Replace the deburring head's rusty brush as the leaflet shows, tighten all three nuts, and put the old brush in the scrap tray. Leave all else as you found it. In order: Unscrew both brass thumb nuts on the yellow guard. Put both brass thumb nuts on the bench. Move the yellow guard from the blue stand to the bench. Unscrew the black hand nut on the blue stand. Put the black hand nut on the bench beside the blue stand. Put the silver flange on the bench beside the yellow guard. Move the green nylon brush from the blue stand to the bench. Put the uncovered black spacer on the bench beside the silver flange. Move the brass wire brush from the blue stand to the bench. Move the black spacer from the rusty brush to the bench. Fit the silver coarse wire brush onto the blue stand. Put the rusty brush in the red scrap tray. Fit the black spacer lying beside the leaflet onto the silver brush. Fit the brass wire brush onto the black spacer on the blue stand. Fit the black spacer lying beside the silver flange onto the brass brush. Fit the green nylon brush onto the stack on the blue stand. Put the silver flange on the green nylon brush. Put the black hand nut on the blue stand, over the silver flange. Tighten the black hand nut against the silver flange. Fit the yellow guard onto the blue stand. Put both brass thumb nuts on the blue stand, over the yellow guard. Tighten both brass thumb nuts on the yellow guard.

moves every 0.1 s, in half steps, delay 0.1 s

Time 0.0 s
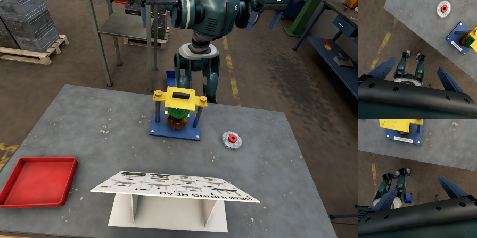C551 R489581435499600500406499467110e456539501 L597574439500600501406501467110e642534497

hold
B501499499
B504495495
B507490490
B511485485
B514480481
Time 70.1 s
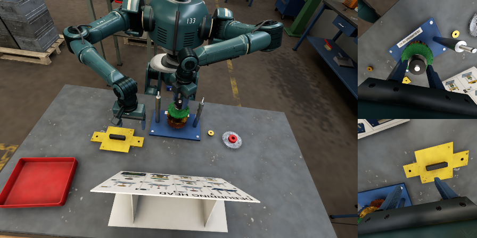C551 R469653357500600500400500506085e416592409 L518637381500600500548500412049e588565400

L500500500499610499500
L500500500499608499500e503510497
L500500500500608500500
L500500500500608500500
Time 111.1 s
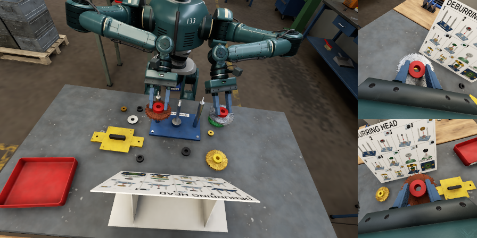C551 R491618349496570429400500505041e421571410 L554619357519570431404500474039e614571412

R418526440500510500500 L401476514499522501500
R414530442500510500500 L399490524499522501500
R413532446499510501500 L406512539500522500500
R413534449497512500500 L418528553500522500500e445496473
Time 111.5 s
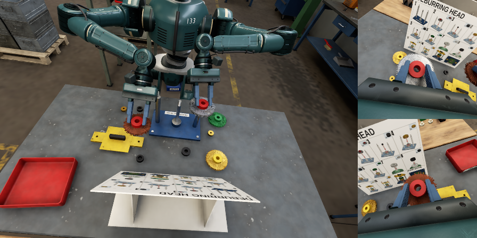C551 R476623337492570429401500511041e415575412 L535614359509570429401500488039e604569406

R413536451499514499500 L436540566499520501500
R411536456500514500500 L456544572500516500500
R411538459500514500500 L474536562500512500500
R410540460500514500500 L484520547500510500500
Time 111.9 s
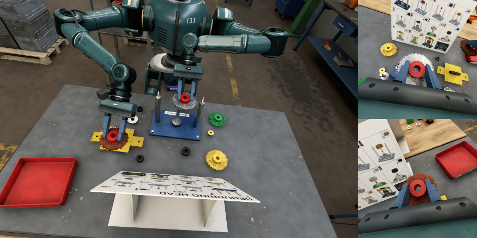C551 R457631326485570430402500521041e409580414 L521622373498570428400500502039e594569401

R410540463499512501500 L491508525
R410542466499512501500
R408544467500514500500
R408542470500514500500
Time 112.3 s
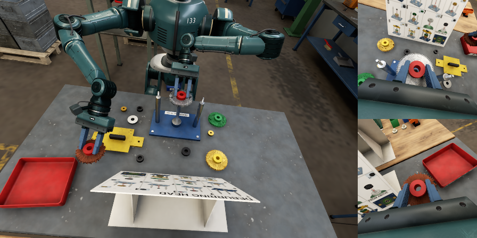C551 R437641318478570432405500530041e406586415 L518625379495570429400500507039e592570399

R407542471500512500500
R408542473500512500500 L501498501
R410542474500512500500
R415538477499510501500
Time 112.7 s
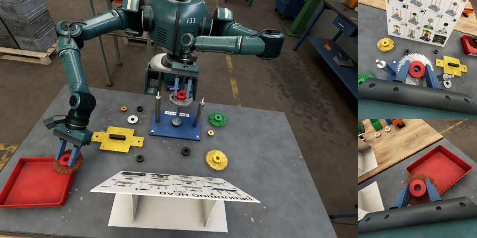C551 R417650311472570434408500539041e406592415 L519625379495570429400500507039e592570400

R431530481497508500500
R452518486
R476506493500502500500
hold
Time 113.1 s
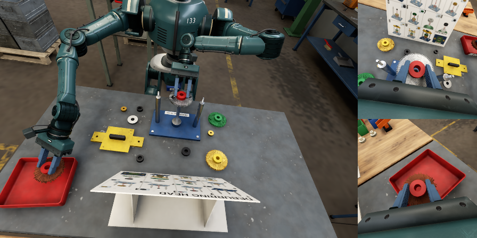C551 R401657307468569435410500544041e408598414 L519625379495570429400500506039e592570400

hold
hold
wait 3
R503498500
hold
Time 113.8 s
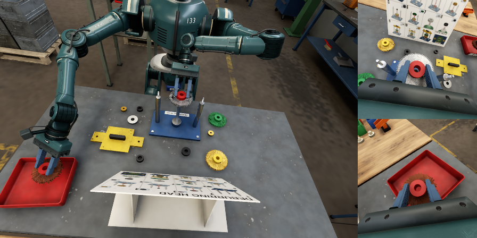C551 R400657307468570436411500545041e409598414 L519625379495570429400500506039e592570400

hold
R500498500
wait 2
R500510494 L499508501
R501524490 L497516500
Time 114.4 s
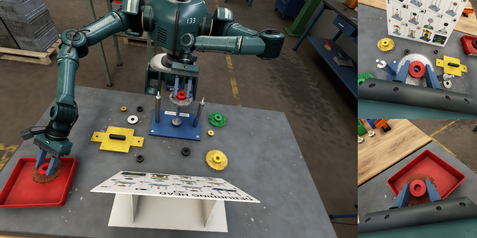C551 R401657307468570436411500545041e410599413 L519625379495570429400500506039e592571399

R503538492 L499522499
R501544496 L500524500
R499540499 L499536501
R500534500 L499552501
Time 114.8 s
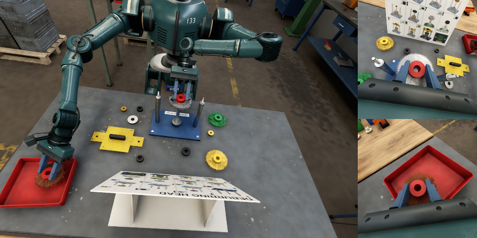C551 R401665305468570436411500545041e414603411 L518629379495570429400500506039e591573398

R501526501 L500564500
R501516501 L501570501
R499508501 L501572501
L500572500
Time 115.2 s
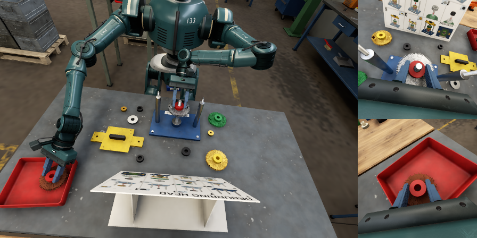C551 R401671305468569436410500545041e416606411 L518643379495570429400500506039e589581396

L499572501
L499570501
L500558500
L500542500
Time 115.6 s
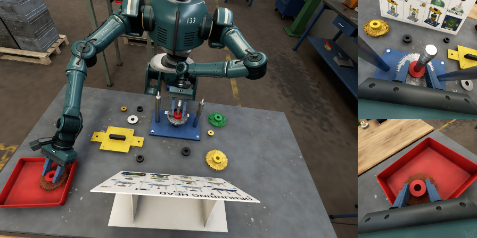C551 R401671305468569436411500545041e416606410 L518659379495570429400500506039e586591395

L500522500
hold
hold
R500502500500500500518 L500502500500500500521
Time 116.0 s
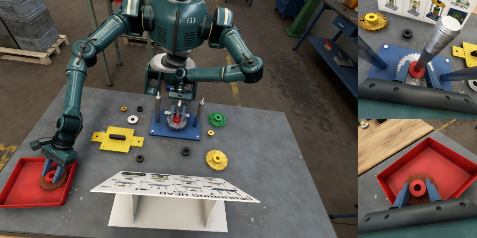C551 R401671305468569436411500545041e417607410 L518664379495570428400500506039e585594394

R499500501 L500500500
hold
hold
R501498499
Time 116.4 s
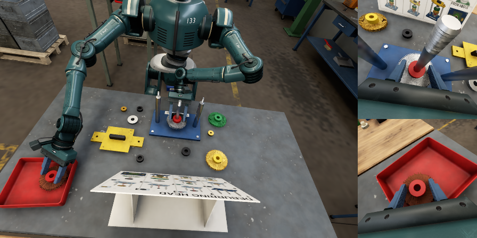C551 R401671305468569436410500545059e416606411 L518664379495570428400500506060e585594394

hold
hold
hold
R500484500 L500484520
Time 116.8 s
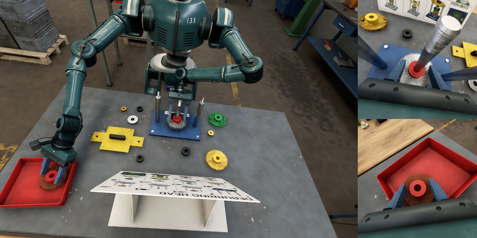C551 R401670305468569436411500545059e416606411 L518664379495570428400500506060e585594394

R503466500500500500494 L501468538500500500504
R520448509500494500500 L504448544
R545444517500486500500 L505432540
R569448527500480500500 L508414528
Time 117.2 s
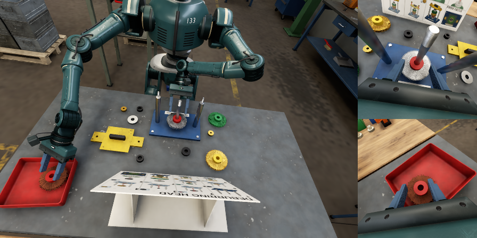C551 R406661307471569434409500540053e410599413 L519653387495570428400500507064e584589394

R590460534500476500500e466456520 L513404516
R603474539500474500500e474468517 L517400500
R609486542501472499500e483482511 L524400487
R607498540501472499500 L534406472
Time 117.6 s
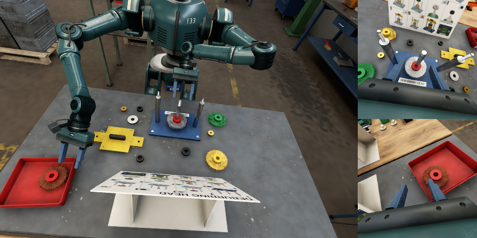C551 R426655315484569430403500523053e404593417 L523632388495570428400500507064e592576398

R607508540500470500500 L543416458
R606518542500470500500 L553436442
R606522542500472500500 L561458431
R606526542500472500500 L568484424
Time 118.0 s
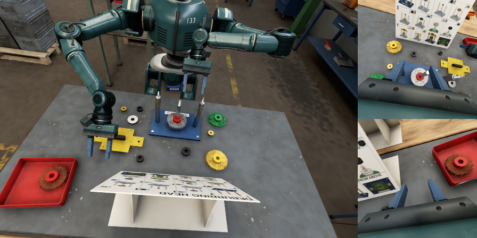C551 R446657323497569428400500504053e404593417 L531619378495570428400500507064e605571406

R604530543500472500500 L571508421
R603534542501474499500 L568530424
R595534539500478500500 L563544430
R578528530500482500500 L558556434
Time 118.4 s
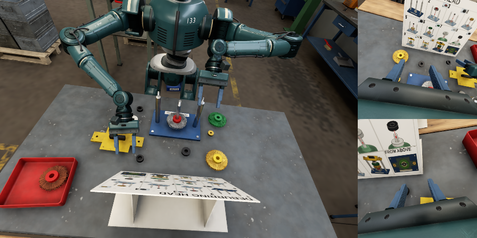C551 R469663331511570429401500484053e407597415 L546622362495570429400500507064e621576416

R555518521500488500500 L554566438
R528510511500494500500 L548574444
L546580449e506528506
Re503494497 L540588455
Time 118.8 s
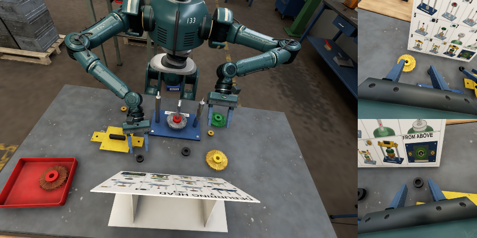C551 R479667336516569430403500477053e412600412 L559639348495570429400500507064e627586421

L534590461
L527596470
L520594477
L510578487
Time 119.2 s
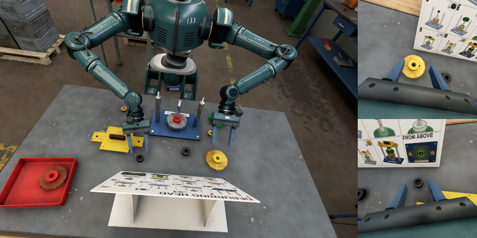C551 R479667335516569430403500477053e412599412 L565658341495570428400500507064e626593419

L503554494
L499528499
hold
hold
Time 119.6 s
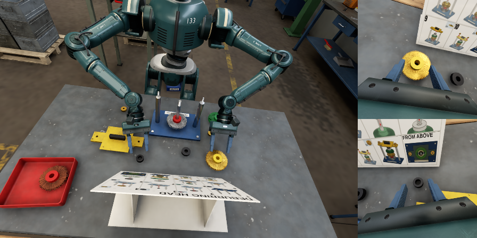C551 R478667335516569430403500477053e412599412 L566666340495570428400500507064e625597418

hold
L500500500
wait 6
R501514490
R504526482
R506532477
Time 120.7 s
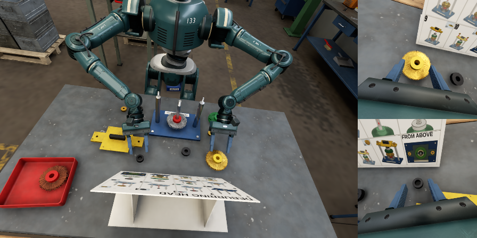C551 R479670334516570430403500477053e414601411 L565666340495570428400500507064e625597418

R506528477
R504522482
R504512487
R503506494
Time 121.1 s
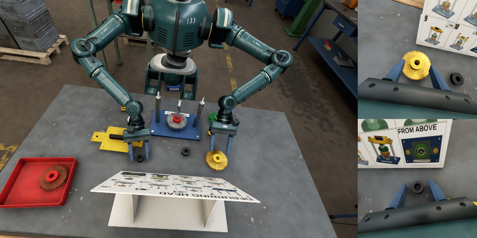C551 R480674330516570430403500477053e417604410 L566666340495570428400500507064e625597418

hold
hold
R500500500501500499466
hold
hold
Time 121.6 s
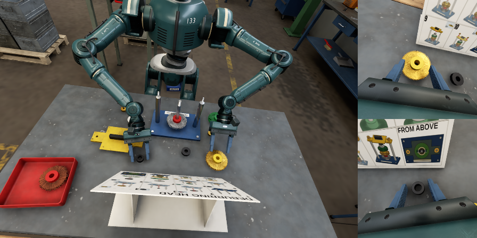C551 R480675329517570430403500477049e418604409 L565666340495570428400500507064e625597418

hold
hold
hold
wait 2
R499488501
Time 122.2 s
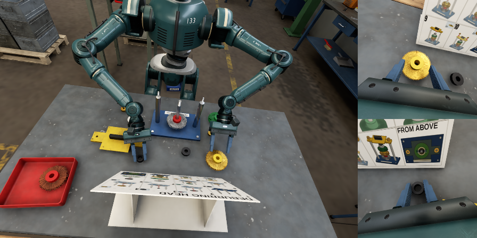C551 R480675329517570430403500477031e418604409 L566666340495570428400500507064e625597418

R497472503
R491446508499502501500
R484422518500504500500
R481408532500506500500
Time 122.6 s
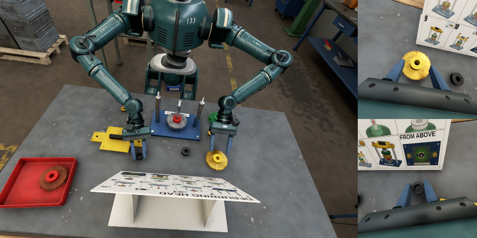C551 R479667331516570430402500478031e413598411 L566666340495570428400500507064e625597418

R484402544500508500500
R494402551500510500500
R505404557500510500500e482444515
R519410562500510500500e493442510
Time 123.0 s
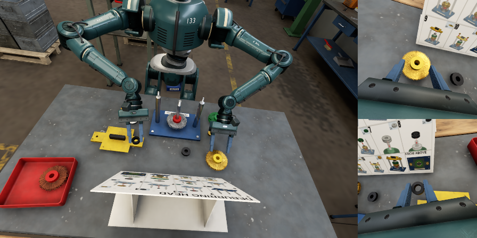C551 R476646341512569429401500484031e407586415 L565666340495570428400500507064e625597418

R532416567500510500500e507450501
R546424570501510501500
R559434568501512501500
R570444568500512500500
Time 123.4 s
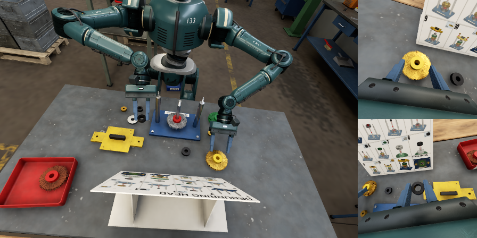C551 R482630353507569428400500490031e408579415 L565666340495570428400500507064e625597418

R577456567501510499500
R585468565501510499500
R590482563500510500500
R592502558500508500500
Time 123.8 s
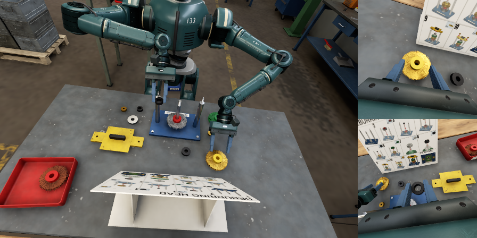C551 R498621367501570428400501499031e423571408 L565666340495570428400500507064e624597418

R587518551500508500500
R561532536
R532538519500502500500
R511524506
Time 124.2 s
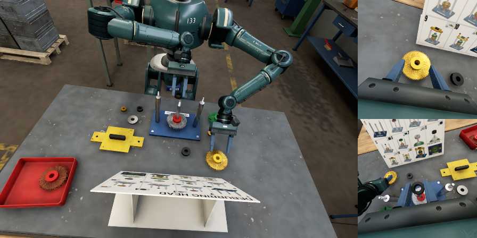C551 R516624378497570428400500504031e445571403 L566666340495570428400500507064e624597418

R504508501
hold
hold
hold
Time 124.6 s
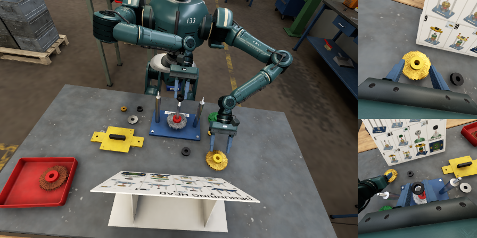C551 R517627379497570428400500505031e447573402 L566666340495570428400500507064e624597418

R500504500500502500500 L499512490
R503510500 L499526479
R503512500 L497532475
R503512500 L499528476
